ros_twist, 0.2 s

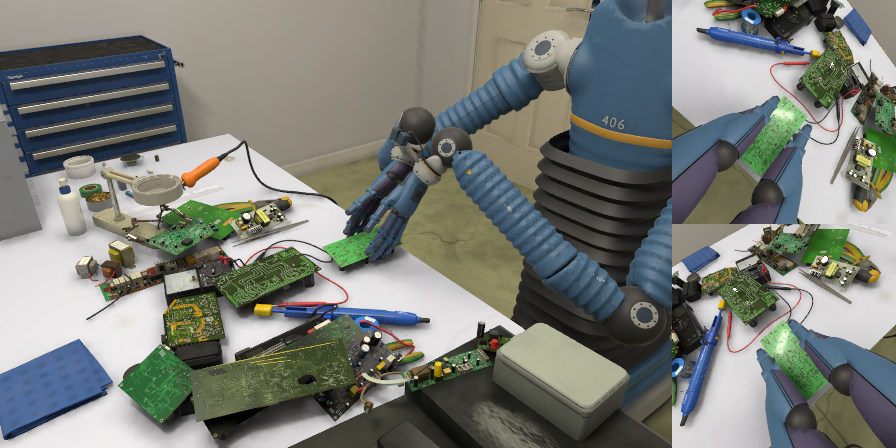R 699 -117 94, 31 70 -64, 47 -70 -53, 31, tips 62 120 84, 27 161 111, 4 171 119, -19 162 113. L 699 -216 110, 32 -86 -39, -47 -50 73, 32, tips 62 -120 84, 27 -161 111, 5 -174 116, -18 -162 110. Camera 1350 684 666, -47 -74 -48, -84 55 -3

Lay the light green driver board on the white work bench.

right_twist: {linear: {x: -0.002, y: -0.014, z: 0.005}, angular: {x: 0.00, y: 0.00, z: 0.00}}
right_gripper: {position: 0.030}
right_thumb: {thumb_x: 0.000, thumb_y: 0.000, thumb_z: 0.000}
right_index: {index_x: 0.000, index_y: 0.000, index_z: 0.000}
right_middle: {middle_x: 0.000, middle_y: 0.000, middle_z: 0.000}
right_ring: {ring_x: 0.003, ring_y: -0.013, ring_z: 0.008}
left_twist: {linear: {x: 0.000, y: 0.018, z: -0.002}, angular: {x: 0.00, y: 0.00, z: 0.00}}
left_gripper: {position: 0.032}
left_thumb: {thumb_x: 0.000, thumb_y: 0.000, thumb_z: 0.000}
left_index: {index_x: 0.000, index_y: 0.000, index_z: 0.000}
left_middle: {middle_x: 0.000, middle_y: 0.009, middle_z: 0.007}
left_ring: {ring_x: 0.000, ring_y: -0.023, ring_z: -0.018}
